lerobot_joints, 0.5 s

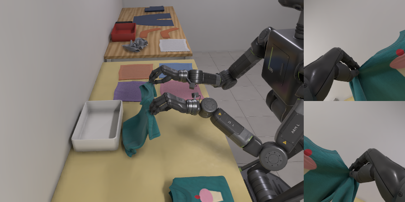R joints 30 18 -34 103 -39 -43 60, 626 -125 237, 87 0 -50, 50 0 87, 0, tips 15 38 124, 22 52 126, 4 51 126, -12 46 122, -28 49 109. L joints 29 17 -31 104 -38 -41 57, 627 129 238, 87 0 -50, -50 0 -87, 0, tips 14 -40 124, 22 -53 126, 4 -54 126, -12 -47 122, -28 -49 109. Torso joints 300. Base. Camera 634 998 823, 0 -85 -53, -100 2 -3
{"right_j1.pos": 30.3, "right_j2.pos": 18.3, "right_j3.pos": -34.0, "right_j4.pos": 103.5, "right_j5.pos": -38.9, "right_j6.pos": -42.7, "right_j7.pos": 60.3, "right_grip.pos": 0, "right_thumb_x.pos": 14.7, "right_thumb_y.pos": 38.4, "right_thumb_z.pos": 124.5, "right_index_x.pos": 22.0, "right_index_y.pos": 51.6, "right_index_z.pos": 126.1, "right_middle_x.pos": 3.8, "right_middle_y.pos": 51.5, "right_middle_z.pos": 125.9, "right_ring_x.pos": -12.4, "right_ring_y.pos": 46.5, "right_ring_z.pos": 122.0, "right_little_x.pos": -27.6, "right_little_y.pos": 49.2, "right_little_z.pos": 108.7, "left_j1.pos": 29.1, "left_j2.pos": 16.9, "left_j3.pos": -31.3, "left_j4.pos": 103.6, "left_j5.pos": -37.8, "left_j6.pos": -40.9, "left_j7.pos": 57.2, "left_grip.pos": 0, "left_thumb_x.pos": 14.1, "left_thumb_y.pos": -39.8, "left_thumb_z.pos": 124.1, "left_index_x.pos": 22.4, "left_index_y.pos": -53.0, "left_index_z.pos": 126.5, "left_middle_x.pos": 4.3, "left_middle_y.pos": -53.9, "left_middle_z.pos": 126.3, "left_ring_x.pos": -12.5, "left_ring_y.pos": -47.1, "left_ring_z.pos": 122.0, "left_little_x.pos": -28.0, "left_little_y.pos": -48.9, "left_little_z.pos": 109.5, "t1.pos": 300.3, "forward.pos": 0.0, "left.pos": 0.0, "turn_left.pos": 0.0}

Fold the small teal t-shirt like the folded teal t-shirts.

{"right_j1.pos": 18.6, "right_j2.pos": 19.2, "right_j3.pos": -33.6, "right_j4.pos": 109.8, "right_j5.pos": -48.0, "right_j6.pos": -41.7, "right_j7.pos": 64.9, "right_grip.pos": 0, "right_thumb_x.pos": 19.8, "right_thumb_y.pos": 77.1, "right_thumb_z.pos": 103.2, "right_index_x.pos": 18.3, "right_index_y.pos": 27.6, "right_index_z.pos": 114.4, "right_middle_x.pos": 4.9, "right_middle_y.pos": 40.2, "right_middle_z.pos": 119.8, "right_ring_x.pos": -12.4, "right_ring_y.pos": 47.2, "right_ring_z.pos": 122.0, "right_little_x.pos": -27.5, "right_little_y.pos": 49.7, "right_little_z.pos": 109.2, "left_j1.pos": 17.6, "left_j2.pos": 17.9, "left_j3.pos": -31.4, "left_j4.pos": 109.9, "left_j5.pos": -47.1, "left_j6.pos": -40.5, "left_j7.pos": 62.3, "left_grip.pos": 0, "left_thumb_x.pos": 20.4, "left_thumb_y.pos": -76.4, "left_thumb_z.pos": 104.0, "left_index_x.pos": 18.2, "left_index_y.pos": -27.5, "left_index_z.pos": 113.9, "left_middle_x.pos": 4.9, "left_middle_y.pos": -41.1, "left_middle_z.pos": 119.5, "left_ring_x.pos": -12.5, "left_ring_y.pos": -47.3, "left_ring_z.pos": 122.0, "left_little_x.pos": -27.9, "left_little_y.pos": -48.8, "left_little_z.pos": 109.5, "t1.pos": 300.0, "forward.pos": 0.0, "left.pos": 0.0, "turn_left.pos": 0.0}
